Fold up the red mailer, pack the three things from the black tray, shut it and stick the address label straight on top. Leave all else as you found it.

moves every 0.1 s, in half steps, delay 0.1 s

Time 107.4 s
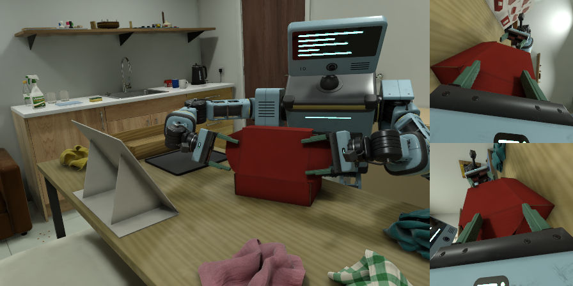C516 R509584513591525466466592478082e472563607 L561582487414525545495408539082e666596503

R441458537513510494500 L555478470508498496500
R450450547524518485500 L561476468513496494486
R483444556530522481500 L567472472520496492500
R516444554530522481500 L563468483526494492500
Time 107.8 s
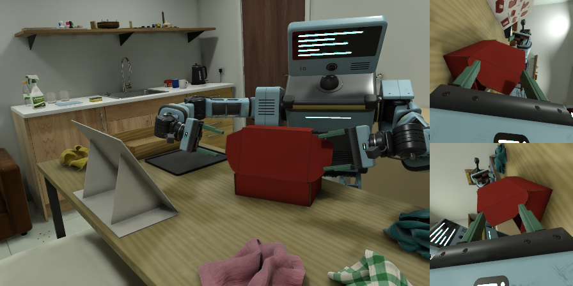C516 R498575522589523461472596492068e471561616 L573576480414524545491406533076e672593502

R526456542524516485500 L549464510528494491500
R518472527516510491500 L535462533527494490500e546494501
R509488511 L518472535519496494500e537494502
R501496503 L508482526512498496500
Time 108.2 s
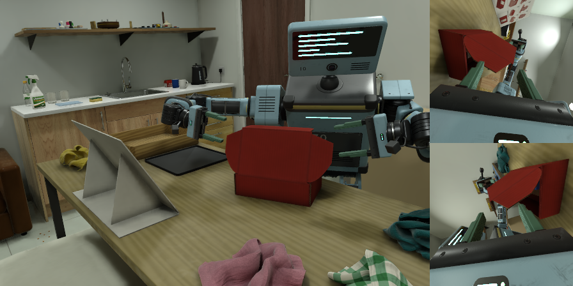C516 R502566530586521454481598510068e471561630 L583569483414522545483402514068e681592502

L504492512507500498500
hold
L500500500
hold
